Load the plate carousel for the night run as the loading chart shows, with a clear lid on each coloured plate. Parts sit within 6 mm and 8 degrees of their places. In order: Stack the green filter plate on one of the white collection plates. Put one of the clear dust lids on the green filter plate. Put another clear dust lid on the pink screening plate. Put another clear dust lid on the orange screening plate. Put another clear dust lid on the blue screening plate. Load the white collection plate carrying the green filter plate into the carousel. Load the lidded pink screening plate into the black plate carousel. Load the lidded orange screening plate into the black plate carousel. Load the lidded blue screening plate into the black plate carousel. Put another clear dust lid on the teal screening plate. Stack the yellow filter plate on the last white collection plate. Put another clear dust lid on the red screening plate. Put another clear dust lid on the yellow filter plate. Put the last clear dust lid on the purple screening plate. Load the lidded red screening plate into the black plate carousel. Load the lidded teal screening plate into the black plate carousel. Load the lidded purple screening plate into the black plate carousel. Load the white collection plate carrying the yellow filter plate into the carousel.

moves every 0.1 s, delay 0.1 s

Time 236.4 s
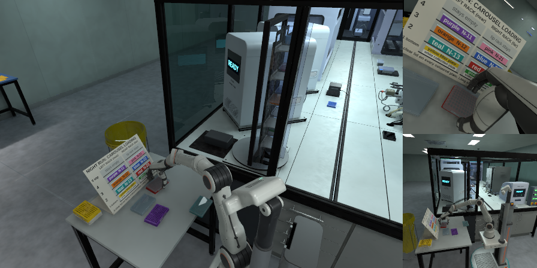C532 R424765529491600501419492558084t522514677i534619678m509620678r486560583l469557576e511669431

R494499498
R496500498500500499500
R499500499500500498500
R500501499500500497500
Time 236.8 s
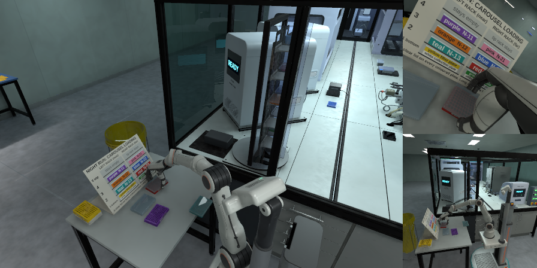C532 R423766528492600501419493558084t522514677i534619678m509620678r486560583l469557576e510670431

R499502499500500496500
R499503499500500496500
R500502500500500496500
hold
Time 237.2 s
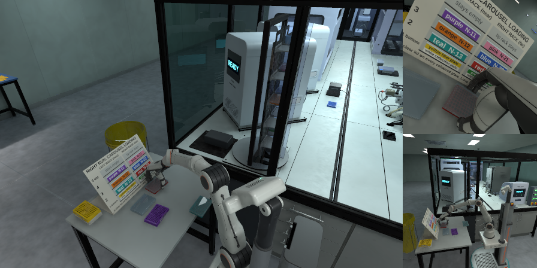C532 R422767529498600501419498558084t522514677i534619678m509620678r486560583l469557576e508671432

hold
hold
hold
R509499499
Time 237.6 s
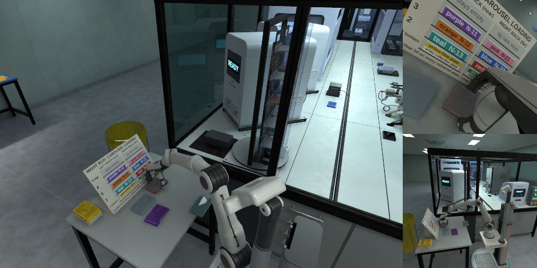C532 R422767529499600501419499558084t522514677i534619678m509620678r486560583l469557576e508671432

R519499500
R529499500
R533499500
R535499500
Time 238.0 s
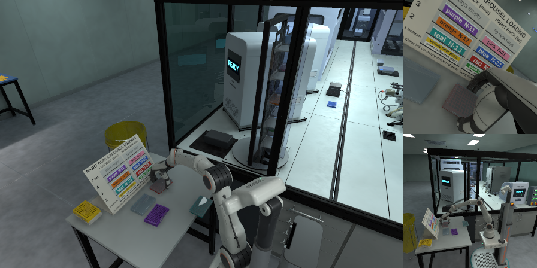C532 R433768529499600501419498558084t522514677i534619678m509620678r486560583l469557576e513668429

R536499500
R536499500
R536499500500499500500
R536499500500498499500
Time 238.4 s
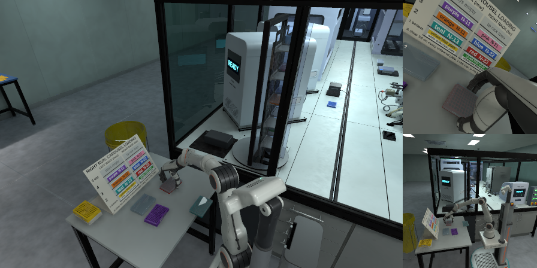C532 R449767529498600502418497557084t522514677i534619678m509620678r486560583l469557576e520666426

R536499500499498499500
R537499500499498499500
R537499500499498499500
R536499500499497500500
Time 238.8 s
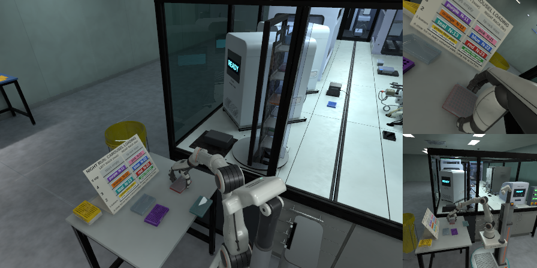C532 R465767530499600501416498555084t522514677i534619678m509620678r486560583l469557576e524665424

R536499500500497500500
R536500500500498499500
R536500500499498499500
R536499500499498499500
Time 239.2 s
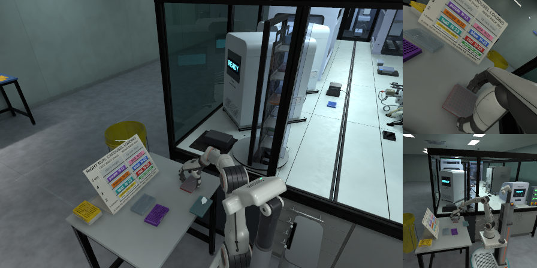C532 R481767530498600501414498551084t522514677i534619678m509620678r486560583l469557576e528664423

R536499500
R535499498
R536500496
R534500493
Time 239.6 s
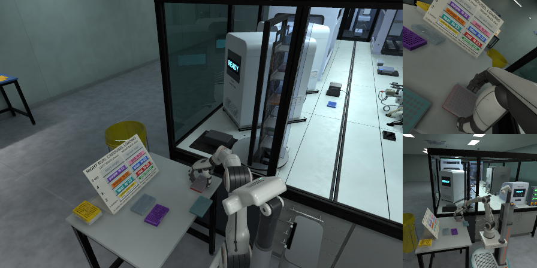C532 R497767530498600501414498551084t522514677i534619678m509620678r486560583l469557576e532663422

R532500490
R527499487
R522499487
R517499489
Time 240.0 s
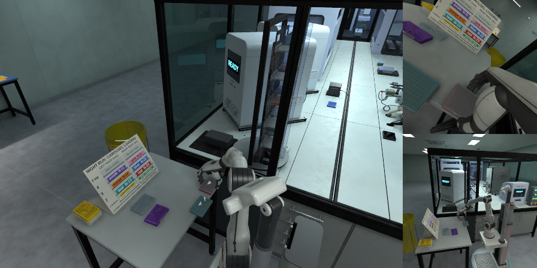C532 R511767525498600502414498551084t522514677i534619678m509620678r486560583l469557576e534662418

R513500492
R509499494
R507499495
R504500497
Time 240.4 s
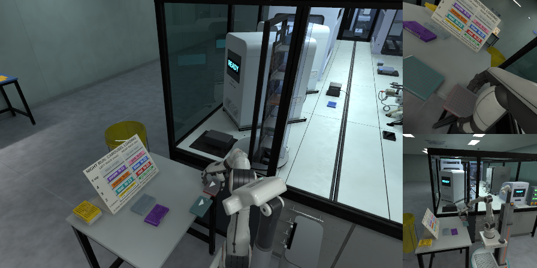C532 R514767522499600501414498551084t522514677i534619678m509620678r486560583l469557576e535662416

hold
hold
hold
hold
hold
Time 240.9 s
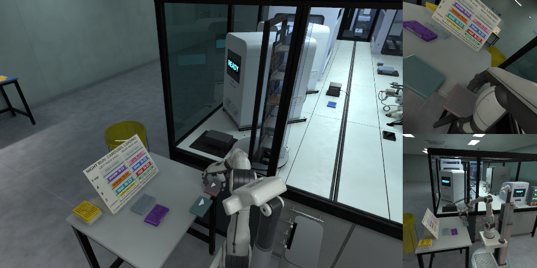C532 R515767522499600501414499551084t522514677i534619678m509620678r486560583l469557576e535662416

R498499499
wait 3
Rt500503500i500499500m500499500
Rt501500500i500499500m500499500
Rt500499500i500501500m500501500
Rt500498500i500502500m500502500
Rt500498500i500503500m500503500
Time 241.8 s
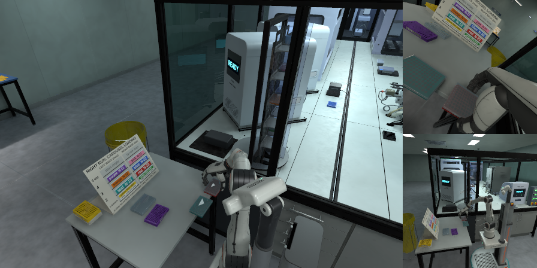C532 R514767522499600501414499551086t522512677i534620678m509620678r486560583l469557576e535662416

Rt500497500i500503500m500503500
Rt500496500i500504500m500504500r500499503l500499502
hold
Rl500500502
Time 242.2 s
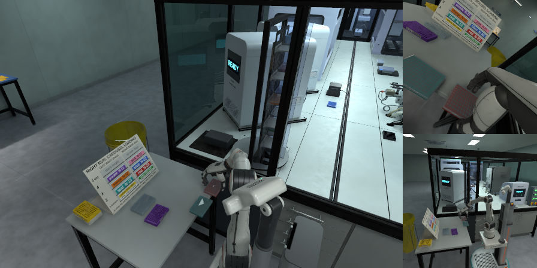C532 R514767522499600501414499551094t522509677i534624678m509624678r486559585l469557577e535662416

Rr500500503l501500502
Rl501500502
R500499500r500500503l500500502
R499493499r500500503l500500502
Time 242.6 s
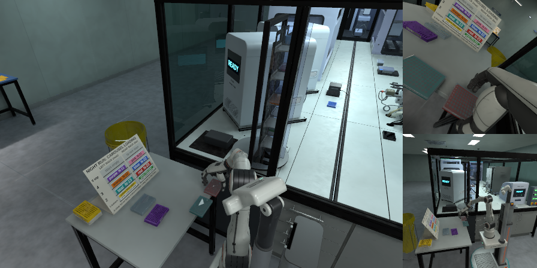C532 R514767522499600501414499551096t522508677i534625678m509625678r486559589l469557580e535662416

R498483499l500500502
R490472497500504500500t500494500i500506500m500505500r500500503l501500502
R477465494500509500500t500489500i500511500m500511500l501500502
R466470490501513499500t500484500i500514500m500516500r500499502
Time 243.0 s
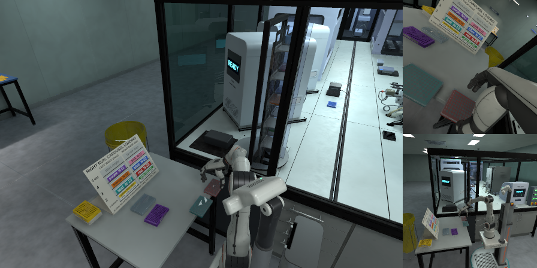C532 R509756521499600501417499556107t522502677i534631678m509631678r486558592l470557583e533661408

R459484488501516499500t500485499i500512501m500517500l500499502
R456495488501517500500t500490499m500511500r500499501
R458499489501516500500i500503500
R464499490501514500500i500503499
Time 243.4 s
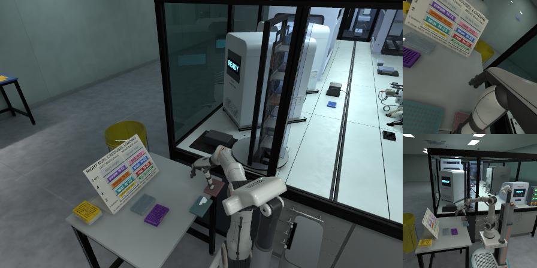C532 R489752515501600501436499577136t522486676i534643679m509647678r486557594l469555585e533660396

R466500490501513500500l501500500
R467500490501512500500
R468499491501512500500
R469499492501512500500
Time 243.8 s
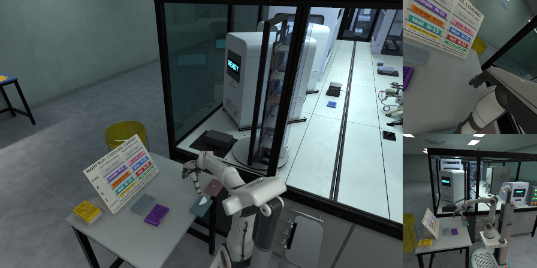C532 R477752512501600502450499587136t522486676i534645678m509647678r486557594l470556585e534660393

R468500492501513500500
R466500491500513500500
R465499491500513500500
R464499491501514499500
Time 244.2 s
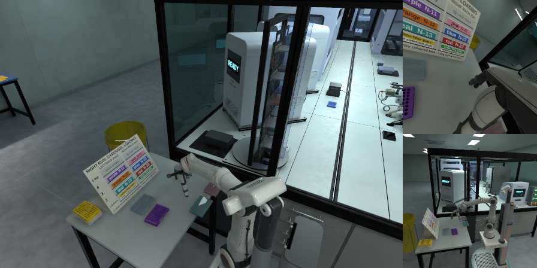C532 R462752508502600502468499595136t522486676i534645678m509647678r486557594l470556585e533660396

R461499490501515499500
R452500488500519500500
R443500486500522500500
R440500485500523499500
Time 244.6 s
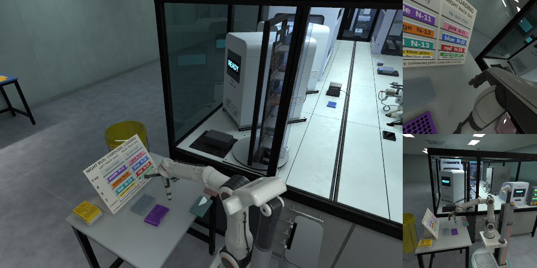C532 R441752502503600502497499600136t522486676i534645678m509647678r486557594l470556584e522661405

R440500485500523499500
R444501486500521499500
R449503487499519499500
R457506489499517499500
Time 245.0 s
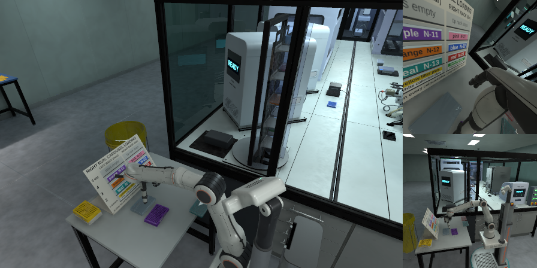C532 R416752495505600501530497595136t522486676i534645678m509647678r486557594l470556584e498669415

R465509491499514500500
R475513493498510500500
R484514495498506500500
R492512498499503501500
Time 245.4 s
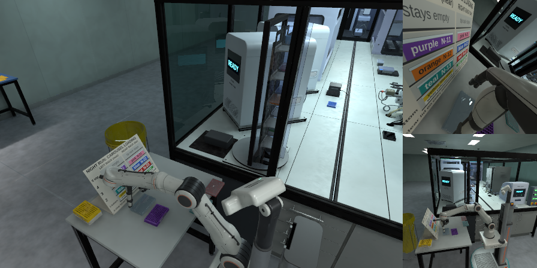C532 R404757492506600499546498589136t522486676i534645678m509647678r486557594l470556584e483679419

R498507500
hold
R501500500
hold
